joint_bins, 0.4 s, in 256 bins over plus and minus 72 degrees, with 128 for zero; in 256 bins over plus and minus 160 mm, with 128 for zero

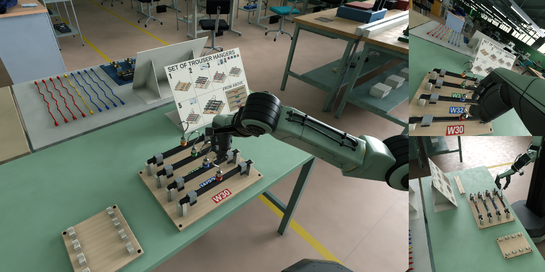R joints -28 10 103 -36 -93 66, 588 142 206, 11 4 -99, 71 -70 5, 14, tips 20 40 149, 27 73 150, 5 72 150, -16 74 145. Torso joints 827. Base. Camera 321 621 709, 43 -64 -63, -82 -57 2

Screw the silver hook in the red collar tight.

139 122 138 155 146 71 30 128 128 128 128 128 128 128 128 128 128 128 128 128 128 128 128
